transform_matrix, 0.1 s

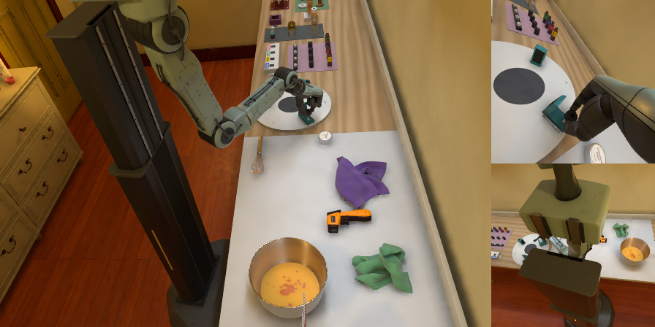R 359 485 58, 0 0 -100, 62 78 0, 12, tips 19 35 148, 20 78 150, 8 54 76, -14 51 67. Base. Camera 567 -818 1074, -27 67 -70, 96 25 -14
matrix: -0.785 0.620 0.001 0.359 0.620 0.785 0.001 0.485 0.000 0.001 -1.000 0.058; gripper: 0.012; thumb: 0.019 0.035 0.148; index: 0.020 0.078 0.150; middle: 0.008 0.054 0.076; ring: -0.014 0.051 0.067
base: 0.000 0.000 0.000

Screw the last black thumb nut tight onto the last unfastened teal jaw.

matrix: -0.785 0.620 0.001 0.359 0.620 0.785 0.001 0.485 0.000 0.002 -1.000 0.054; gripper: 0.000; thumb: 0.020 0.044 0.146; index: 0.022 0.069 0.148; middle: 0.008 0.053 0.076; ring: -0.014 0.051 0.068
